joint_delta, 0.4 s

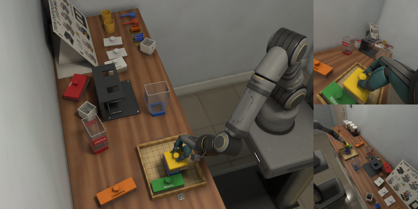R joints -13 16 18 121 115 -58 -15, 470 71 994, 47 4 -88, 14 -99 3, 5, tips 13 26 104, 13 50 105, 5 37 56. Torso joints 586. Base. Camera 696 618 1962, -18 -62 -77, -96 28 -1

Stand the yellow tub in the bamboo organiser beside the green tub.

R444508533576501473629495t501507498i501494498m500500500 B500500500
